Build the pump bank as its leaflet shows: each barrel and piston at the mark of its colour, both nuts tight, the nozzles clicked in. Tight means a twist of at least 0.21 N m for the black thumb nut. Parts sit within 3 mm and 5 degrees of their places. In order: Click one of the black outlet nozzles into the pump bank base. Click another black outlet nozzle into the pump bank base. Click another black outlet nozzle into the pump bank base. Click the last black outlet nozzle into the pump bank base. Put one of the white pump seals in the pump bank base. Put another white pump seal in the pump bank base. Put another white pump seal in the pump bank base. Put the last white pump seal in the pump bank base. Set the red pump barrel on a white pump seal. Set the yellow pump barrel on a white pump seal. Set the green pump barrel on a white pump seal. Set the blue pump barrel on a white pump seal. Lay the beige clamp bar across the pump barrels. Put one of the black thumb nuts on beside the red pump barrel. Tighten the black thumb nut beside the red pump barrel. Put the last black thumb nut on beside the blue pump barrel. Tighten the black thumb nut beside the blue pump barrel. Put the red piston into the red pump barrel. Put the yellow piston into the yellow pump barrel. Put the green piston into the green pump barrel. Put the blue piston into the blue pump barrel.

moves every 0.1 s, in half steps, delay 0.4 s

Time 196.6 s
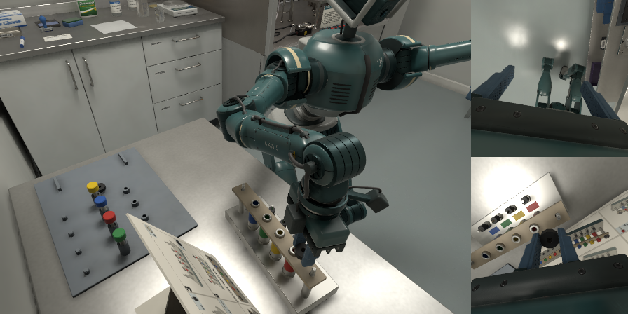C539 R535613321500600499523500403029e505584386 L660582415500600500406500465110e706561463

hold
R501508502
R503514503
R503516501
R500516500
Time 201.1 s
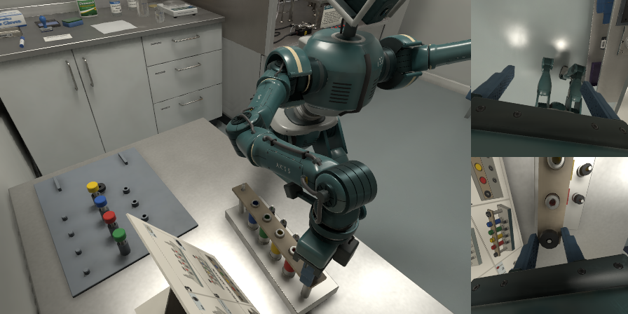C539 R538622318500600499567501574038e509592384 L660582415500600500406500465110e707560463

R498500501502396499500
R500500500502396499500
R500500500501396502500
R502500499501394502500
R500500500500396500500e497490499
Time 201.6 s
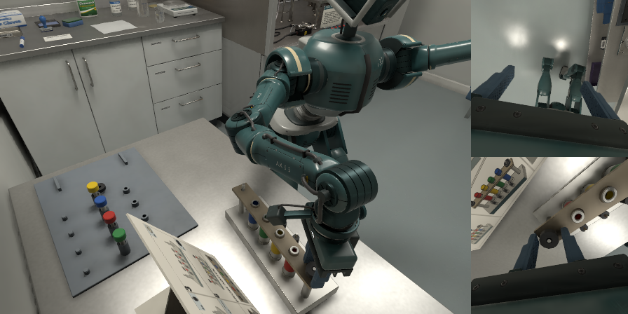C539 R538622318499600499483501598038e508591384 L660582415500600500406500465110e706560463

R500500500502396499500
R500498500500396500500
R500500500501396502500
R500500500501396502500
R500500500502394499500
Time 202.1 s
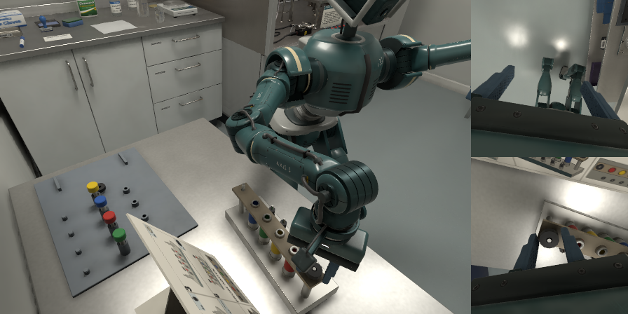C539 R538622318500600499408500538038e508590384 L660582415500600500406500465110e706560463

R500500500502394499500e498490501
R500500500501396502500
R500498500501396502500
R500500500500396500500
R500500500500396500500
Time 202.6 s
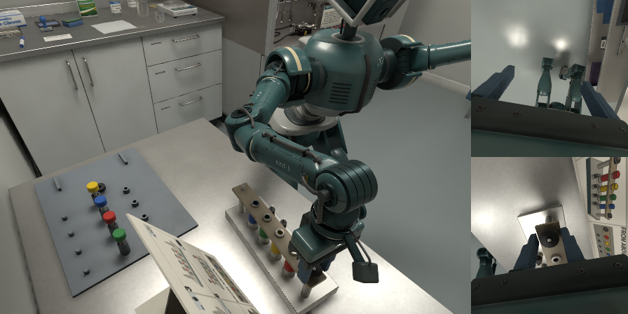C539 R538622318500600499418500443038e508589384 L660582415500600500406500465110e706560463

R500500500500396500500
R502500499501396502500
R500500500501396502500e500494500
R500500500502396499500
R500500500502396499500
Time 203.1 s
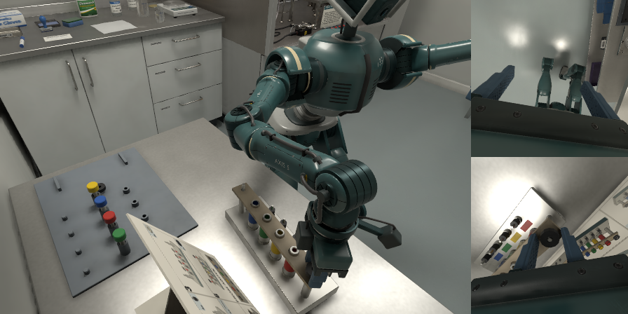C539 R538622318500600499504499400038e507588385 L660582415500600500406500465110e707560463

R500500500500394500500
R500500500500394500500e496492502
R500498500501404502500
R500498500500440500500
hold
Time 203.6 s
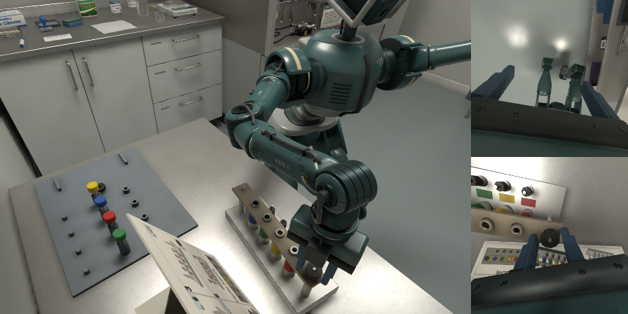C539 R538622318500600499586500449038e508588385 L660582415500600500406500465110e706561463

R498502501500498500500
hold
R500500500500500500462
hold
hold
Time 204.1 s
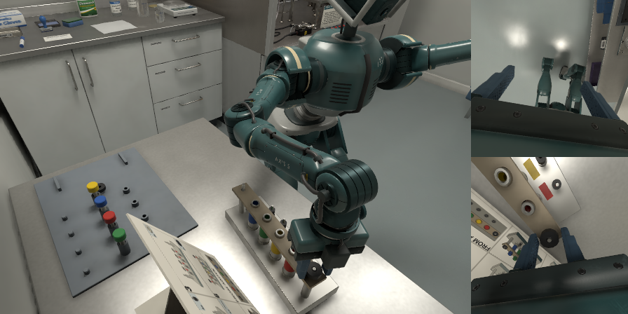C539 R538621318500600499599500514038e507587385 L660582415500600500406500465110e707560463

hold
R500500500500508500500
R500500500500544500500
R500500500500584500500
R500500500500602500500
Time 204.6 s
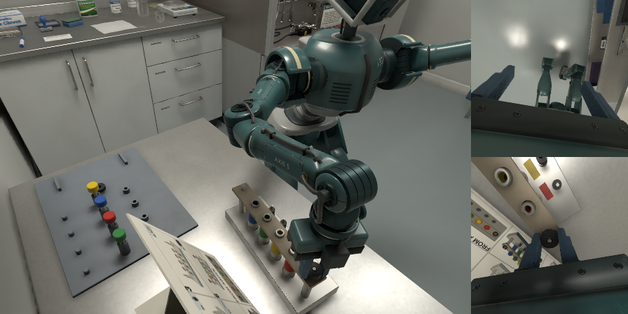C539 R538622318500600499599500514027e507587385 L660582415500600500406500465110e707560463

R500500500498604501500
R500500500498604501500e500500500
R500500500500604500500
R498500501498604501500
R498500501498604501500
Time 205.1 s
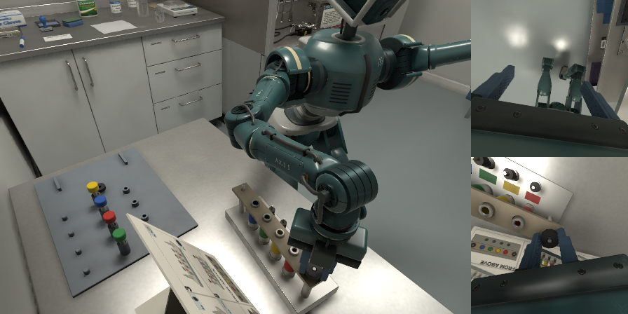C539 R538622318500600499588500453027e508587385 L660582415500600500406500465110e707560463

R498500501499604498500e496500502
R498500501497604499500
R498500501498604501500
R498500501498604501500
R498500501498604501500e495500504
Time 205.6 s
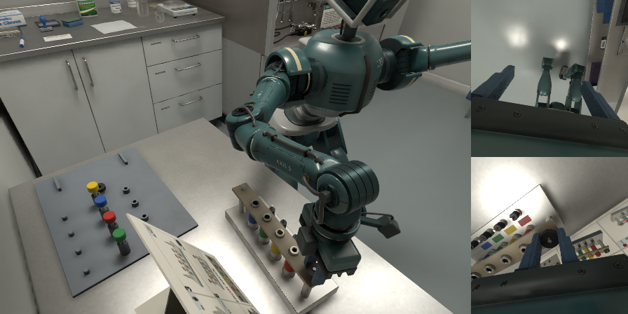C539 R539622318500600500508500400027e508588384 L660582415500600500406500465110e706561463

R499500503498604501500
R499500503498604501500
R499500503500604500500
R499500503500604500500
R499500503500604500500
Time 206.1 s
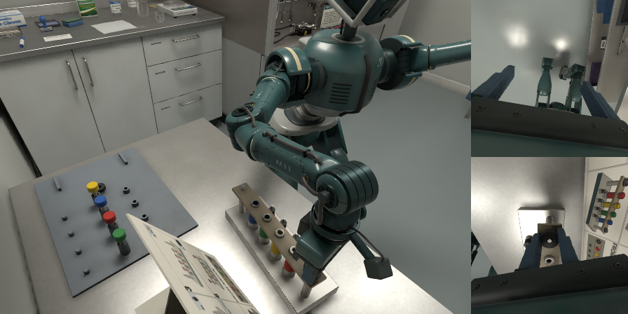C539 R539622318500600499421500439027e508588384 L660582415500600500406500465110e706560463

R499500503498604501500e496498502
R499500503498604501500
R501500502497604499500
R501500502499604498500
R501500502499604498500
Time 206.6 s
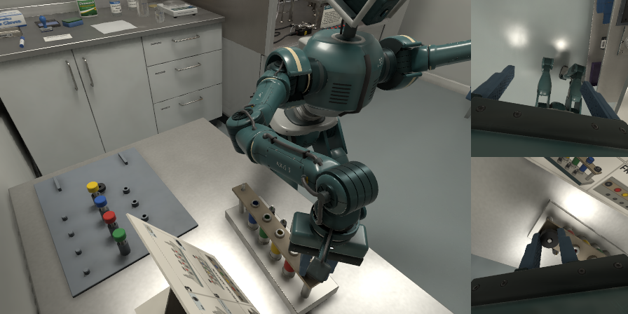C539 R538622318500600500406500533027e509590384 L660582415500600500406500465110e706561463

R501500502497604499500
R501500502497604499500e496502502 Le501500502
R501500502497604499500
R501500502497604499500
R500500500497596499500
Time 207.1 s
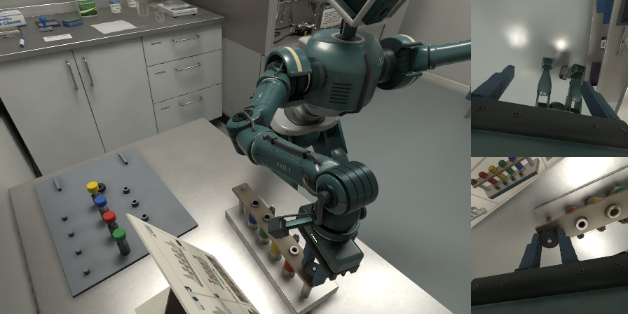C539 R538622318500600500477500597027e509591384 L660582415500600500406500465110e706560463

R500498500498560501500
hold
hold
R500498500498500501500
hold
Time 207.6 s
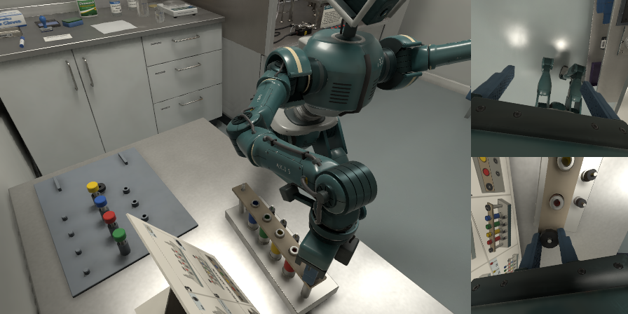C539 R538622318500600500564500577027e509592384 L660582415500600500406500465110e706560463

R500498500498500501514
R500498500498500501511
R500500500
hold
R500502500500492500500
R500500500500456500500
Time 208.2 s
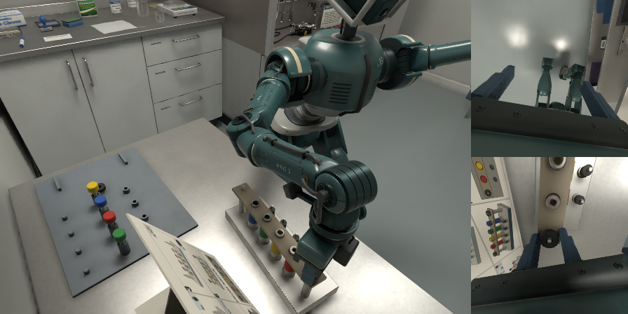C539 R538622318500600499567500574037e509592384 L660582415500600500406500465110e706560463

R500500500500418500500e496490502 Le501500502
R500500500501400502500
R500500500503396501500
R500500500503396501500
R500500500500396500500
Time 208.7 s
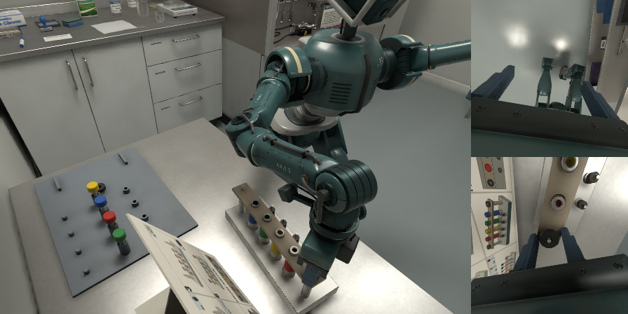C539 R538622318500600499548501588038e509592384 L660582415500600500406500465110e706560463

R500500500500396500500
R500500500503396501500e498490501 Le501500502
R500500500503396501500
R500498500500396500500
R500500500500396500500
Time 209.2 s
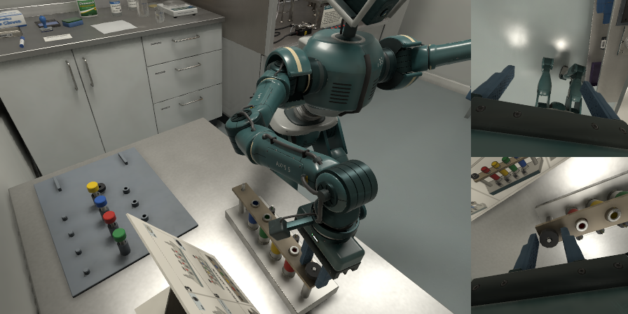C539 R538622318500600499453501588038e508591384 L660582415500600500406500465110e706560463

R500502500503396501500
R500502500503396501500
R502500499500396500500e496490502
R500498500500396500500
R500498500500396500500
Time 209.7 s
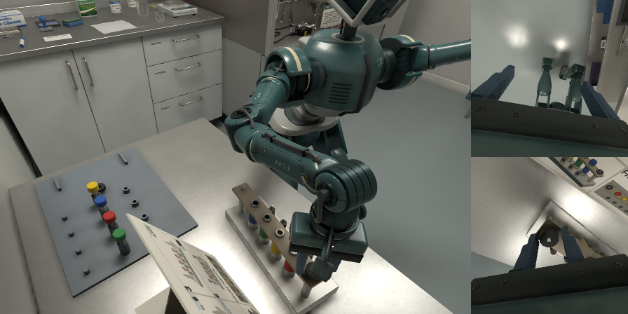C539 R538622318500600499400500508038e508590384 L660582415500600500406500465110e706560463

R500500500500396500500
R500500500501396502500
R500500500501396502500
R500500500503396501500
R500500500502398499500e500494500
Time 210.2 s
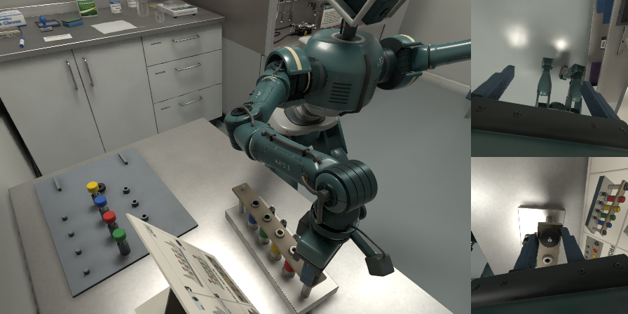C539 R538622318500600499439499421038e508588385 L660582415500600500406500465110e706560463

R500500500500396500500
R500500500500396500500
R500500500500396500500
R500500500500396500500
R500500500501396502500e500490500
